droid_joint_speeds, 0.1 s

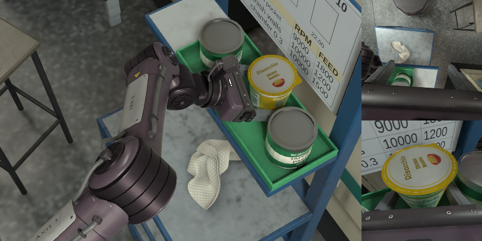R joints 114 -3 -127 76 -64 -31 7, 706 -38 1212, 86 -25 -45, -28 -96 0, 89. L joints 159 17 -140 87 -84 64 132, 475 191 1406, 0 0 -100, 0 100 0, 110. Torso joints 879. Camera 264 -518 2206, 23 45 -86, 87 -49 -3

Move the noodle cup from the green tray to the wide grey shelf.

[0.00, 0.00, 0.00, 0.00, 0.00, 0.00, 0.00, 0.23, 0.00, 0.00, 0.00, 0.00, 0.00, 0.00, 0.00, 0.00, 0.000]
